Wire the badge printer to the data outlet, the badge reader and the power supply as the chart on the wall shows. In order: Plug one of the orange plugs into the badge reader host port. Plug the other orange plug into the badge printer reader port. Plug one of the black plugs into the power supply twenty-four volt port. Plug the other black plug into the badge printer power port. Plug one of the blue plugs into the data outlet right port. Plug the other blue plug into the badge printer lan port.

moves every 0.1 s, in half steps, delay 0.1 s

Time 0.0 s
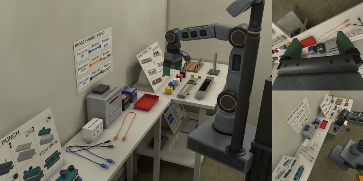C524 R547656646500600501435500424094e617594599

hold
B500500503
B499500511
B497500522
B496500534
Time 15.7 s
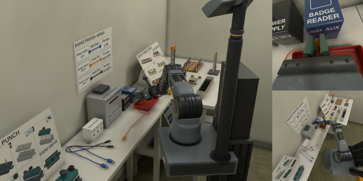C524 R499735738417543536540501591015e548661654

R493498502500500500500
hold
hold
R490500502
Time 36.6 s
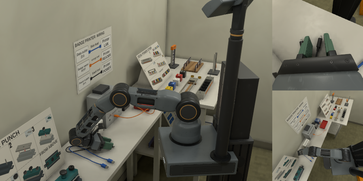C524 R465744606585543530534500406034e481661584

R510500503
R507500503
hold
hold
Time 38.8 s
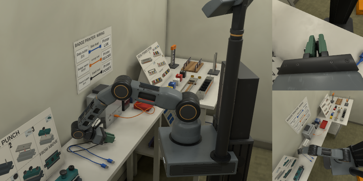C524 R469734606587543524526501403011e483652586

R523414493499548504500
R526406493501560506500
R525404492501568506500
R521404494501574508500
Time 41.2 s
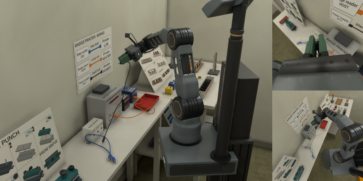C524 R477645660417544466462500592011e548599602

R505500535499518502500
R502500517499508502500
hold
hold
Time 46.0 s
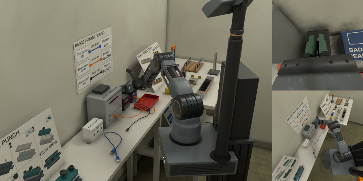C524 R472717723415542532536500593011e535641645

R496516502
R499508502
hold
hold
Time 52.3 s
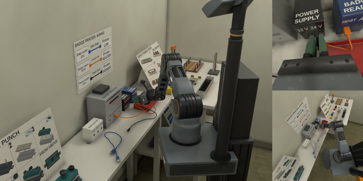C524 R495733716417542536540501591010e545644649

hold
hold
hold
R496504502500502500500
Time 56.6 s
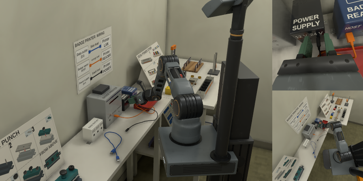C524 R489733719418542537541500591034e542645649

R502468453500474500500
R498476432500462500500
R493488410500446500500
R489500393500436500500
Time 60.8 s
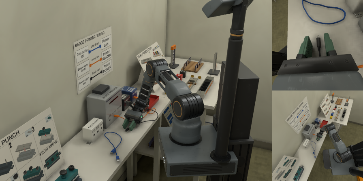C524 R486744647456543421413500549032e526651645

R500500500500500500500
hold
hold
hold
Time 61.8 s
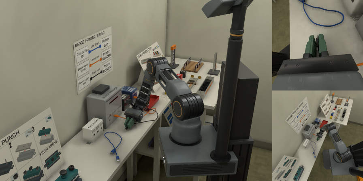C524 R486739647454543422414500550011e527647644

R495436535500542500500
R494446546499556502500
R494460555498566499500
R495476560498570499500
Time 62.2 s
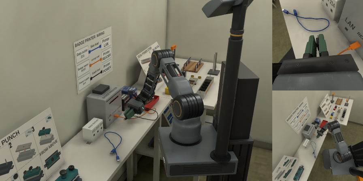C524 R484727654434543438432500573011e534635641

R495484560500572500500
R497490562500572500500
R498494563500572500500
R498504563502570501500
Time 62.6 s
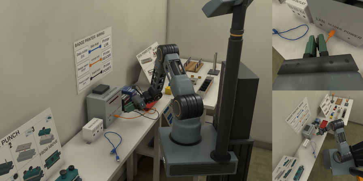C524 R483723667412543479477501597011e539627638

R499516561501568498500
R496530553501558498500
R492540545501546498500
R486546533501530498500
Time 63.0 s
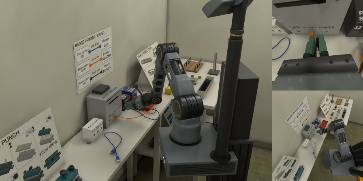C524 R483726679412543522524501597011e538626637

R482542522501518498500
R484532510
R486520504
hold
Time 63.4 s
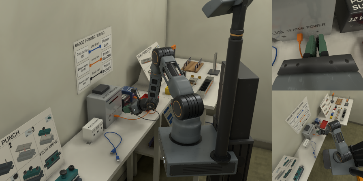C524 R480734684417543535539500592011e533633640

R497502500
hold
hold
R495500503500502503500
R489498507
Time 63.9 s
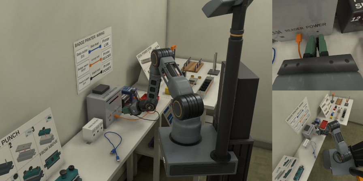C524 R480735685417543535539500592011e532634640

R488500506
R489500504
R489500504
R490500502
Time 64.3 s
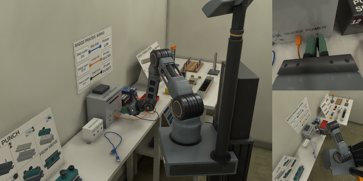C524 R477735686417542536540500592011e531635640

R493500502
R493500502
hold
R496500502
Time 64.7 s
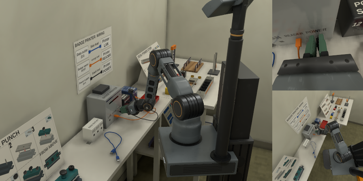C524 R476735686417542536540500592011e530635640

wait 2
R492500504
R487500507
R484500507
R482500509
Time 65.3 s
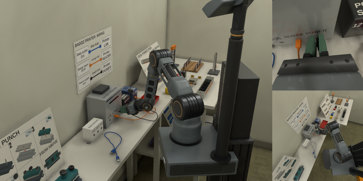C524 R475735687417543536540500592011e530635640

R482500509
hold
hold
R496498502
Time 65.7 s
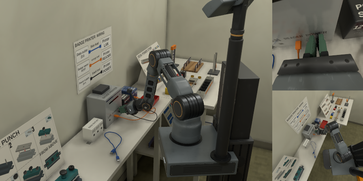C524 R474735687417543536540500592011e529636640

R503498500
R504498498
hold
hold
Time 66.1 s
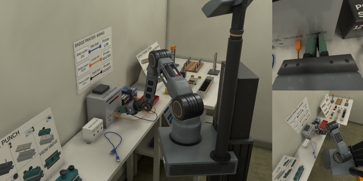C524 R474735687417542536540500592011e529636640

R501498498500500500523
R500498500
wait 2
R500498500
hold
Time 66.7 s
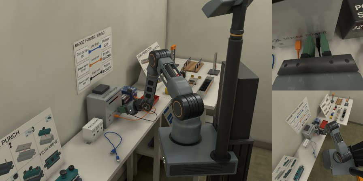C524 R474735687417542536540500592024e529635640

hold
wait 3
R501492498
R505480497
R509468489503494500500
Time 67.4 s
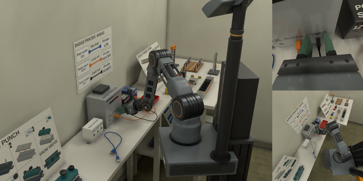C524 R474734687417542536540500592034e529635639

R511464480507486498500
R509466464513474497500
R506472448518464497500
R502484437524452496500
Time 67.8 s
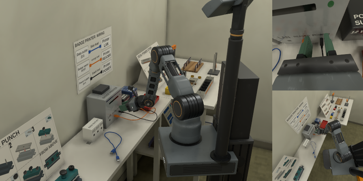C524 R476727683414542530531495595034e532629637

R497494431527442496500
R494500428528436497500
R492504427530434498500
R494506428530434498500
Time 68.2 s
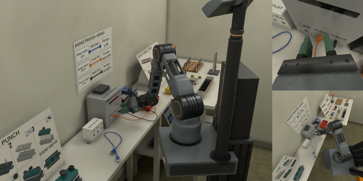C524 R476725669409541503492476597034e534627636

R494506431531436500500
R493504435531436500500
R495504437533436501500
R497506441533436501500
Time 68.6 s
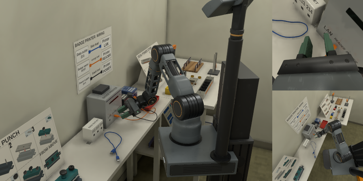C524 R475726654416545471451457575034e532627635

R498506442532436502500
R498506445530436504500
R498506445532436505500
R499506448531438507500
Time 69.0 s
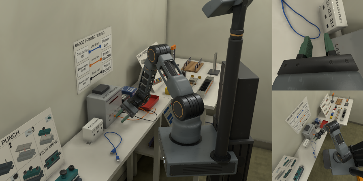C524 R474727642434554447426442533034e527627632

R499506450531438507500
R499506453529438508500
R499504453530436511500
R501504454527436511500
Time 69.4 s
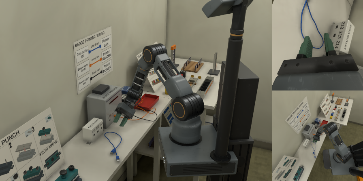C524 R474729631459565436425436484034e521625627

R500504456526436513500
R498504458524436515500
R498504458523436513500
R500506459521436512500
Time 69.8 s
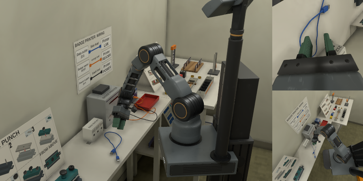C524 R474730622483575436449437441034e516623620

R499504460520434514500
R497504462519434515500
R496504461516434515500
R495504462514434514500
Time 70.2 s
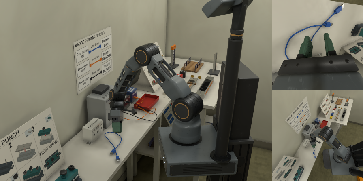C524 R473731613504583445491446417034e511620611

R493504464513432513500
R493504464513432513500
R492506465513432513500
R492506465511434512500
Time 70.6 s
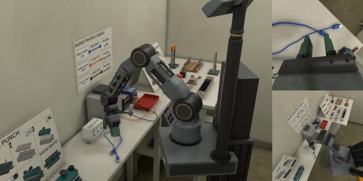C524 R472732606519589460538455419034e507619603

R491506467510434510500
R491512470508440509500
R493522474508450509500
R497532482505464507500
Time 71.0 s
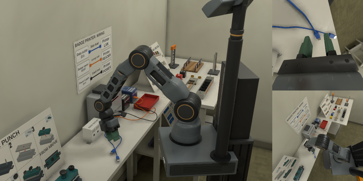C524 R470733599527594478575465443034e504619594

R499536489503476503500
R498534496
R500526497
R500514500
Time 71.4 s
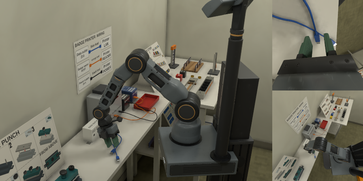C524 R469740596528595486585468458034e500622591

R500504500
hold
hold
R500502500500500500489
R501506498500502497500
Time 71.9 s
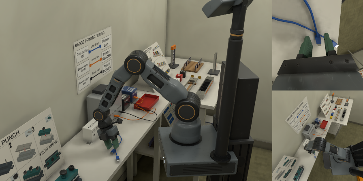C524 R469742596528595486585469458034e499623592

R503508497501502496500
R503510497501502496500
R504510498
R504510498
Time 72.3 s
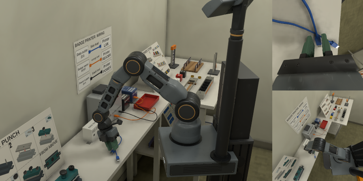C524 R470744595530594486584467457023e498625591

R503508500
R503508500
R503506500
R501506498
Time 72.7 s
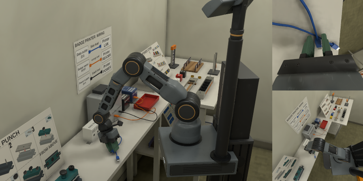C524 R470746595530594486584466457023e497626592

R501506498
R500500500
hold
hold
hold
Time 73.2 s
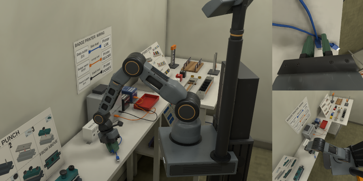C524 R470746595530594486584467457023e497626592

hold
hold
R500500500500500500477
hold
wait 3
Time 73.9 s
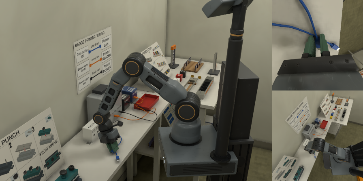C524 R470746595530594486584467457015e497626592

hold
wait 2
R500490500
R500480500
R499468502503502505500
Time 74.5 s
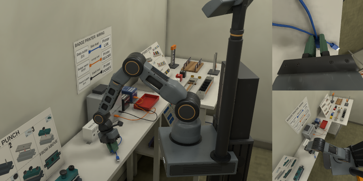C524 R470746595530594486584467457014e497626592

R496464505507506511500
R494464511512512520500
R493470518517518527500
R493478531520530529500
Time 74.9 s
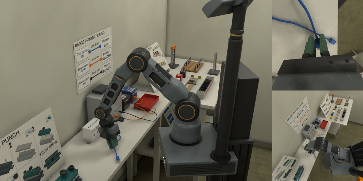C524 R470739596522597489584476451014e503619590

R493488538519540528500
R492492548513552519500
R496492553508562509500
R495490557503568503500
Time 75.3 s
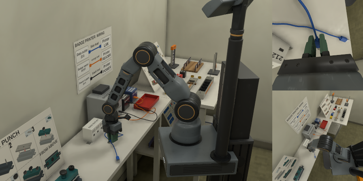C524 R468735604502600499569498428014e509613591

R495490557502570501500
R496490559500570500500
R496490559500570500500
R496490559500570500500
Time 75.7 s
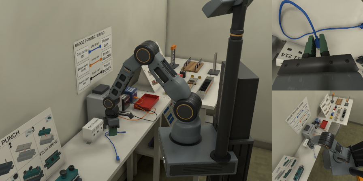C524 R467733616500600500525500403014e511613597

R495492557502568501500
R493500551500560500500
R486508543500548500500
R481516533501532498500
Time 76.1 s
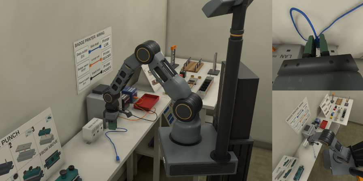C524 R466732628500600499477499403014e512615603

R480522522503520500500
R483520512502510501500
R488514506
R494508501
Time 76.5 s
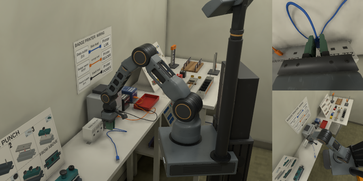C524 R463736633500600500460500408014e508620606

R497502500
hold
hold
hold
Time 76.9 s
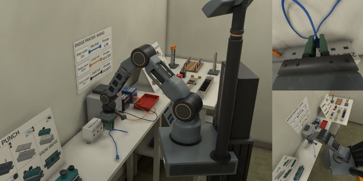C524 R462737633500600500460500408014e507621606

hold
hold
hold
hold
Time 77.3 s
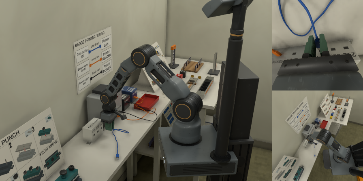C524 R462737633500600500460500408014e507621606

hold
hold
hold
hold
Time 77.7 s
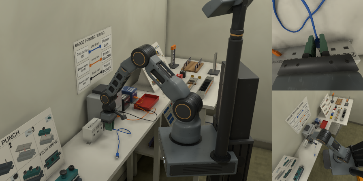C524 R462737633500600500460500408014e507621606

hold
hold
hold
hold
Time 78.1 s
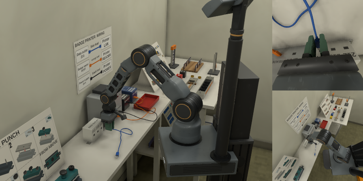C524 R462737633500600500460500408014e507621606

hold
hold
hold
hold
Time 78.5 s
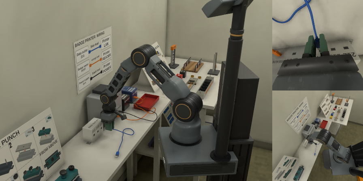C524 R462737633500600500460500408014e507621606

hold
hold
hold
hold
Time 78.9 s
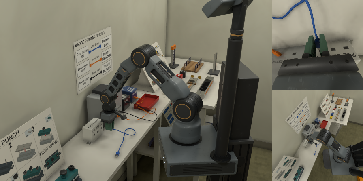C524 R462737633500600500460500408014e507621606

R494506501
R489512501
R485510503
R485502506
